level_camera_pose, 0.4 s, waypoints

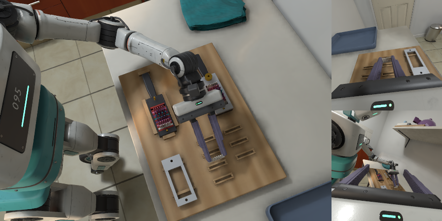R -194 518 -24, 19 7 98, 95 -27 -17, 128. L 64 758 216, 30 54 -78, -94 1 -35, 33. Camera 849, -9 90 42, 100 10 0
R451629244519507598595473483128 L516690304530554422406501465033

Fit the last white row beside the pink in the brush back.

R451629244520507598595473483128 L493686335529554421406501465029
